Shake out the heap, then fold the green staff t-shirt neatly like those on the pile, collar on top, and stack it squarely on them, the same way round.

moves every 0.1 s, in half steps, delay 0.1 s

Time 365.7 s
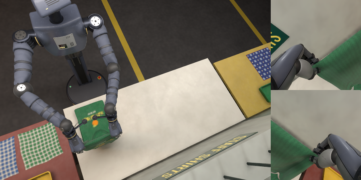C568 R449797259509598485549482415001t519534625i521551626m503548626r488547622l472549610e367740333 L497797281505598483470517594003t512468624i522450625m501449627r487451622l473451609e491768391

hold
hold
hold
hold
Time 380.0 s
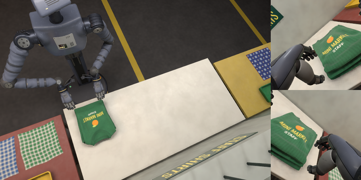C568 R406853347514596476547472416063t515508624i521586626m504586625r488586622l472588609e314785361 L458853369509596473471528592062t515492624i521414625m504415626r488414622l472412609e477812480

R500460488511500507500 L509460491511500505500
R502460486511500505500 L510460488511500505500
R502460484509500505500 L510460488510500503500e521500465
R502462484509500505500 L510462486510500503500
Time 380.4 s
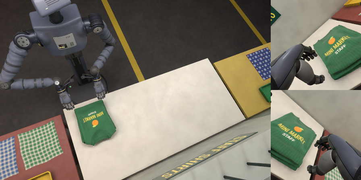C568 R406845345510598482548480415063t515508624i521586626m504586625r488586622l472588609e313780357 L460845367506598480471521593062t515492624i521414625m504415626r488414622l472412609e481813474

R503460481509500505500 L512460486510500503500
R503460479509500507500e505468475 L512460484511500505500
R505458479509500507500 L512460482511500505500
R505460477511500505500 L514460482510500503500
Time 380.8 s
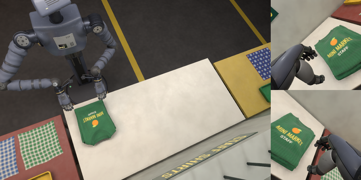C568 R406836341506599489549488413063t515508624i521586626m504586625r488586622l472588609e313774352 L462837364504599488470512595062t515492624i521414625m504415626r488414622l472412609e484813464

R505462477509500505500 L512462482510500503500
R504476487505500503500 L507476489
R502492498
L500498502
